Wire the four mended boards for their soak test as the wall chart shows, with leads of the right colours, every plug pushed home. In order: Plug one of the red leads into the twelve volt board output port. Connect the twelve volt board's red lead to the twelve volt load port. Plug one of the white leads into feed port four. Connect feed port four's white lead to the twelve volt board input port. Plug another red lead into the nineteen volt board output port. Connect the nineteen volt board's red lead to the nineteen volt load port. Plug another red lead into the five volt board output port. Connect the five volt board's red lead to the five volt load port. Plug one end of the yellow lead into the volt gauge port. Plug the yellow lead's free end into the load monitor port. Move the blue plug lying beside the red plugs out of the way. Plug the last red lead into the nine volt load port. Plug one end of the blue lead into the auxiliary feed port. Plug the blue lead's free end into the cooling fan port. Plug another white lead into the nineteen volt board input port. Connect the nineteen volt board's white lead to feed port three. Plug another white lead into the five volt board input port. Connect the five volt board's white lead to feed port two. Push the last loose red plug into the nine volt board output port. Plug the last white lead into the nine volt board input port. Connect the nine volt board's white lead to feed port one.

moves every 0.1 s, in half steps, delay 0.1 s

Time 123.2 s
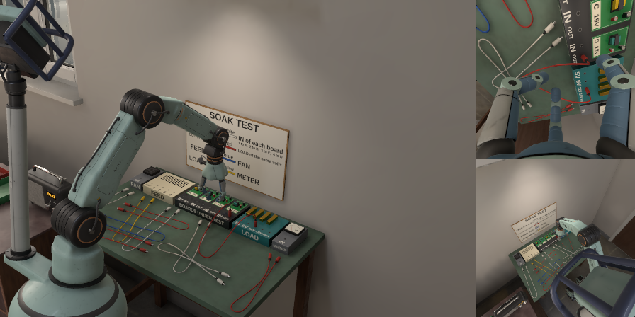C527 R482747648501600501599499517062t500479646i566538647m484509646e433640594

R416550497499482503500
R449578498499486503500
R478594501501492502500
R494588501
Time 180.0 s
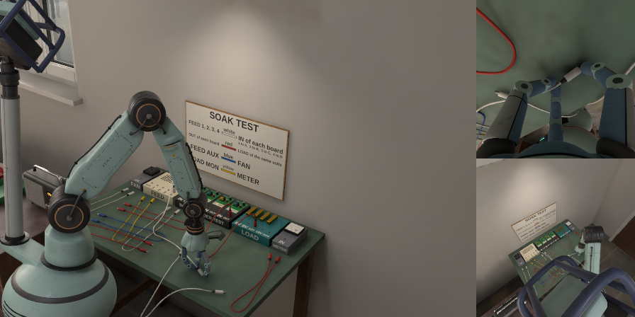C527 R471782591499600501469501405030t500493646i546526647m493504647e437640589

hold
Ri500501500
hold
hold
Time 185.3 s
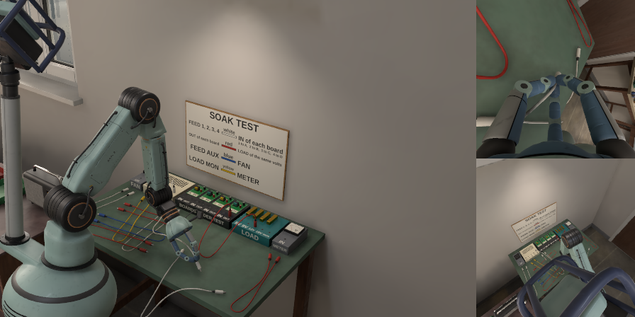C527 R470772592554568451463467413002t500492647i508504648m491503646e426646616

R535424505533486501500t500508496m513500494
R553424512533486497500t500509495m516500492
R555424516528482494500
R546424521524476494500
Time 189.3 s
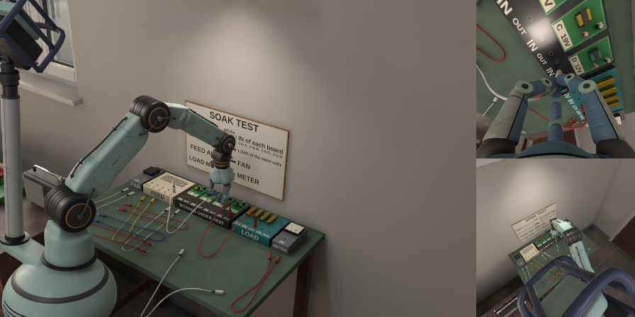C527 R490761666500600500600500491001t500493646i509504647m493504646e434653617

R498506501t500500501m506495498
Rt500502500m508496497
R500502500t500505499m510497496
hold
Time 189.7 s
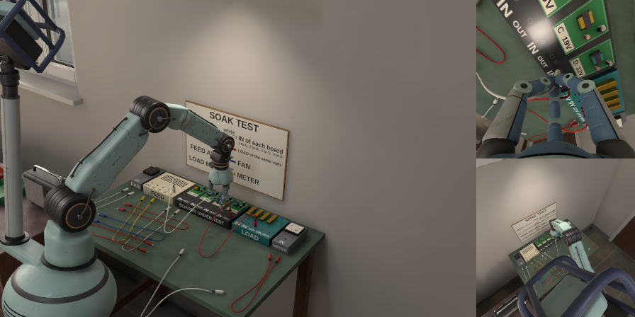C527 R490762667500600500600500491001t500491647i509502647m493502647e434654618

hold
hold
Rt500503497m503502498
Rt500505495i489495494m502503498
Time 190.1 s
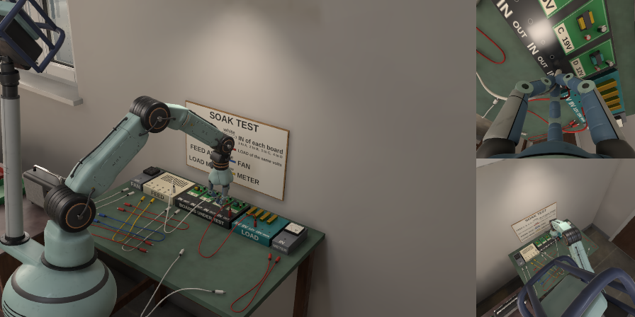C527 R490762667500600500600500491000t500492647i509503647m493502647e434654618

Rt500506494m502505498
Rt500508494m505504497
Rt500504498m508503496
Rt500502501m511501496
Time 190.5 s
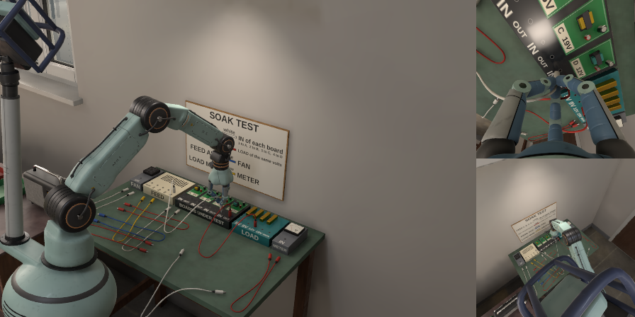C527 R490762667500600500600500491000t500493644i507504646m491505646e434654618

hold
R501498502
R506498508
R508498509
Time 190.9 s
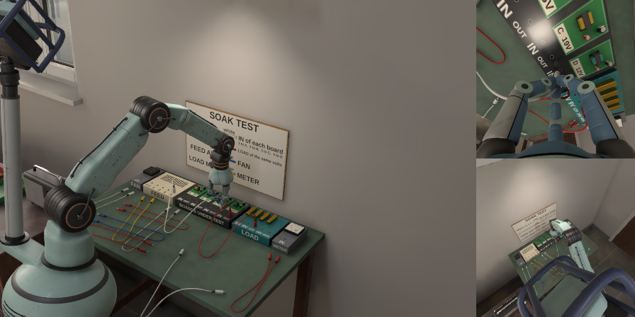C527 R490762667500600500600500491000t500493646i507504647m492505646e434654618

R505498507
hold
hold
R503506497
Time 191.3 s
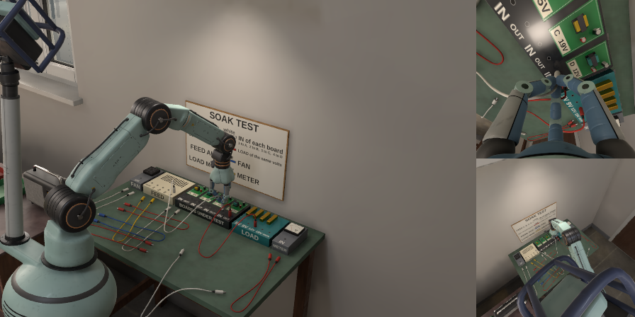C527 R491762668500600500600500491000t500493646i507504647m492505646e435655618

R504512494
R503512497
R500508500
hold
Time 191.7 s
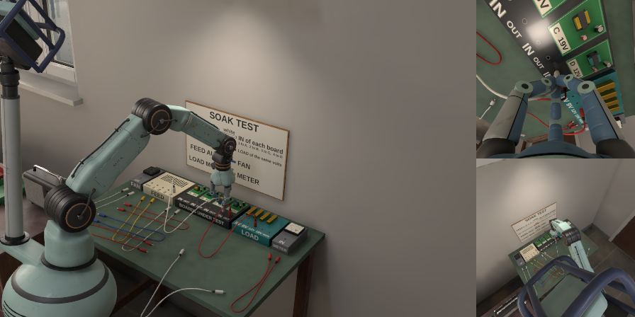C527 R491764668500600500600500491000t500493646i507504647m492505646e435656618

hold
R502502499
R506504498
R506504498
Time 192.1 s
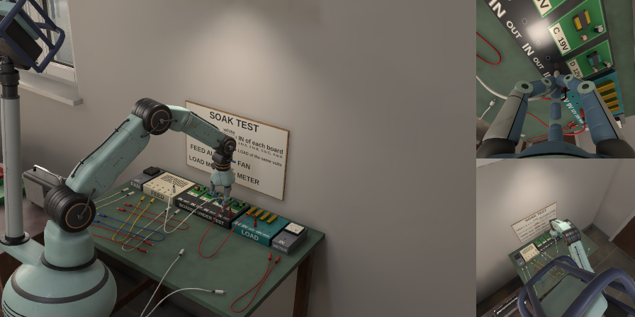C527 R492764667500600500600500491000t500493646i507504647m492505646e436656619

R506504498t500501499m504497499
Rm506495498
Rt500502498m508494497
Rt500504498m510495497
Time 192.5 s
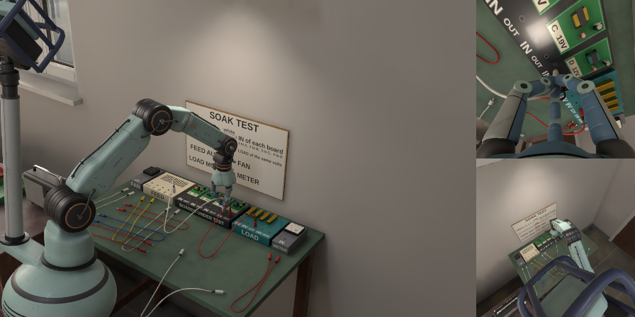C527 R492764667500600500600500491001t500492646i508502647m492503646e436656618

Rt500507497m512496495
Rt500510496m514497494
hold
hold
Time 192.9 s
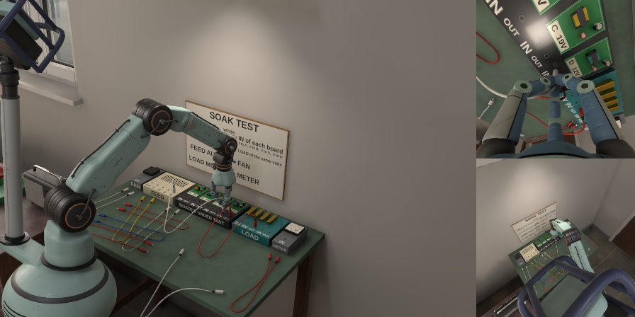C527 R492764667500600500600500491000t500492647i508502647m493503647e436656618

R500510500
R502514499
R499514498
R500514500
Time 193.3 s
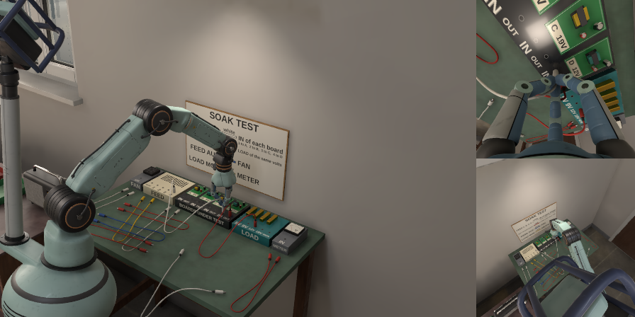C527 R493764667500600501600500491000t500492647i508502647m493503647e436657618

R500516500t500503498m502500497
Rt500504497
R500516500t500505496m502500497
Rt500507496m506499496
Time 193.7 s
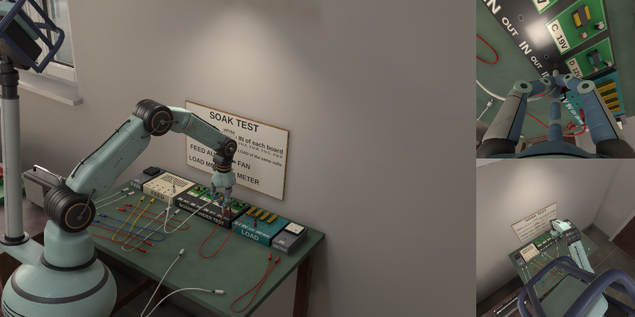C527 R492765667500600501600500491000t500492646i508503646m492504646e436657619

R500516500t500508496m508498496
Rt500509497m510498497
R500516500
R500516500
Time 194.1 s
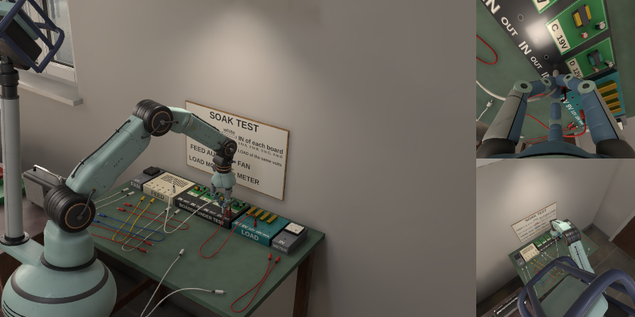C527 R492766667500600501600500491000t500494646i508503647m493505646e437657619

R500514500
R502516499
hold
hold
hold
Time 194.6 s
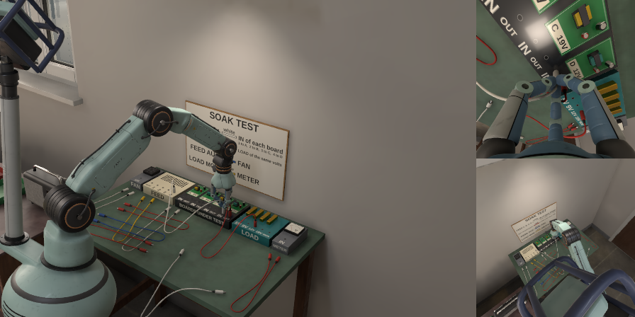C527 R492766667501600501600500491000t500494646i508504647m493505646e437657619

R500502500
R500490500
R502490499
Rt500500499m503496498
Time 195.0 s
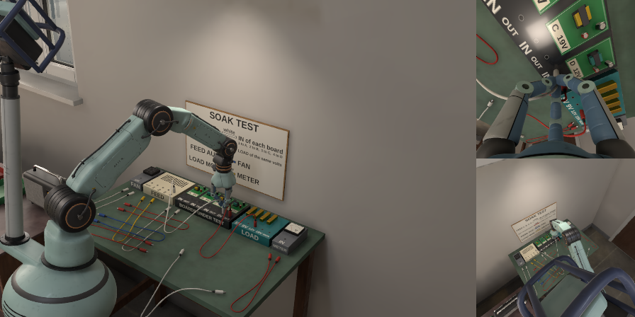C527 R492765667500600500600500491000t500494646i508503647m493505646e436657619

Rm502498499
hold
Ri489495494
R500496500t500490500i507504500m494505500
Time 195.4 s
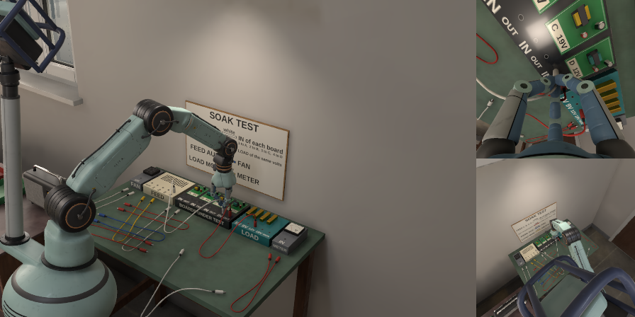C527 R493765667500600500600500491000t500492646i508502647m492503647e436657618

Ri507504500
Rt500489501i506504500m494505500
Rt500494500i507506500m495503500
Rt500497500i507506500
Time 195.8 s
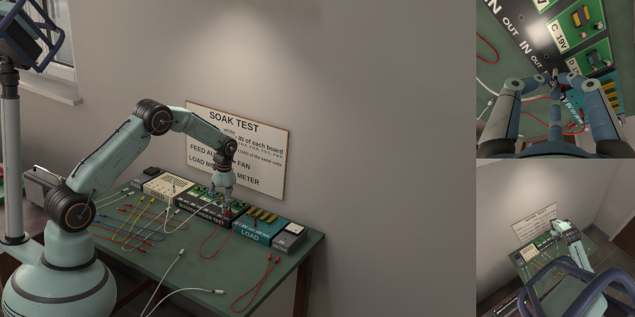C527 R493764667500600500600500491017t500481647i514505647m486508646e436656618

Ri508506501
Ri510507501
Ri510507501
Ri510506501m499501501
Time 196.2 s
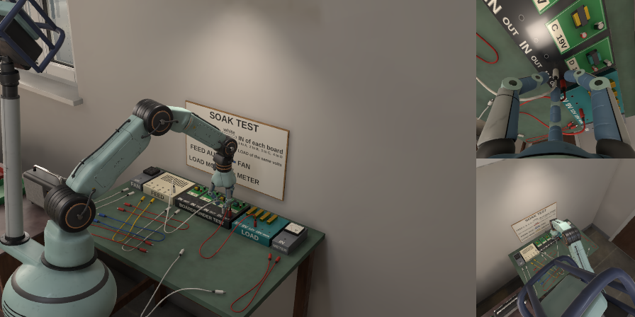C527 R493764667500600500600500491028t500479647i523513647m485509646e436656618

Ri511506501
Ri511506500
Ri510506499
Ri510506499
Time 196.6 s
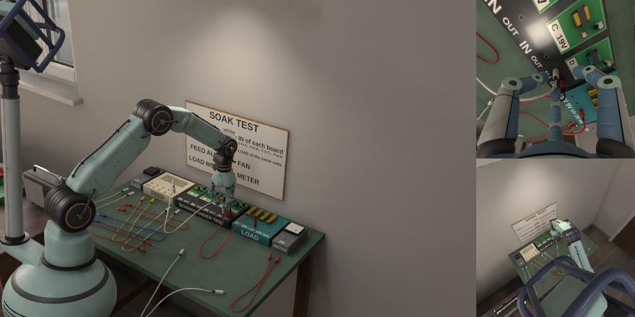C527 R493765667500600500600500491038t500479647i536521648m484509647e436656618

R502494504i509506499
R508468514
R516442522500498500500
R520422515498494501500
